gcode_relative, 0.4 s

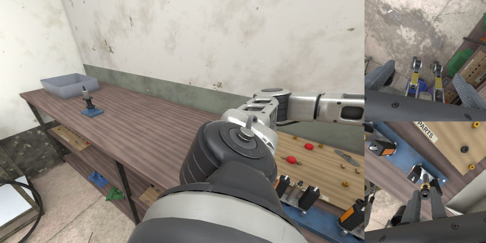R -313 -359 149, 0 0 -100, -81 -58 0, 18. L 452 109 357, 0 0 -100, 0 -100 0, 110. Base. Head -74 32. Camera 64 -86 455, 23 -82 -52, -96 -27 0

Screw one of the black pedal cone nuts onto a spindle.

T1 G91 G1 X0.1 Y0.3 Z-17.3 A0.0 B0.0 C0.0 S8.2
